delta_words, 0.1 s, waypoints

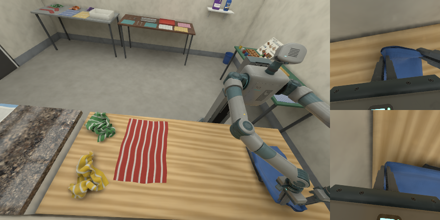R 812 854 31, 24 91 -35, 6 35 94, 6. L 938 857 24, -18 97 -19, -98 -17 9, 7. Base. Camera 1752, 8 77 63, 99 -11 0

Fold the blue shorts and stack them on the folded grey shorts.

R up 16 near 1 tipaway 3 ccw 1 tipright 1 close 1 L up 23 near 2 tipaway 2 tipright 1 open 1 B500500500
